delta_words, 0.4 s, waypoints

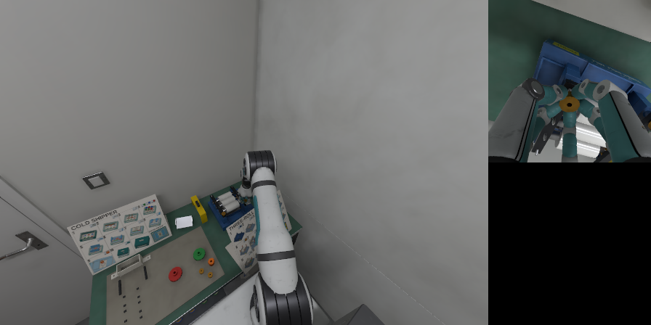R 11 874 731, -4 100 5, -100 -3 -6, 19, tips 0 -18 145, 17 -6 146, 10 14 146, -10 14 146, -17 -6 146. Base. Camera 1033, 0 60 80, 100 0 0

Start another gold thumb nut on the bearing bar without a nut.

R left 1 down 13 tipaway 0 close 15t500511494i482507489m491489493r512487490l517502491 B500500500
